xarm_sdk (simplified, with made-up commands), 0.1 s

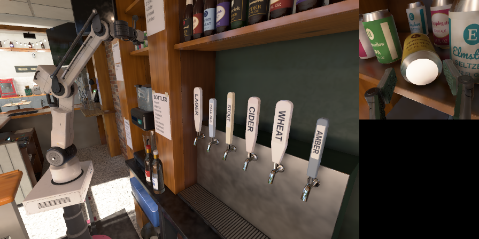R 666 -6 973, 64 76 -9, 77 -64 -1, 74. Base. Camera 493 -1209 782, 28 92 -28, 95 -30 -4
arm.set_servo_cartesian([666.4, -6.1, 973.1, -176.6, -84.6, 46.6])
arm.set_gripper_position(498)
base.move(0.0, 0.0, 0.0)

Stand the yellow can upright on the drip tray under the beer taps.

arm.set_servo_cartesian([675.8, 9.4, 973.1, -177.1, -84.7, 46.9])
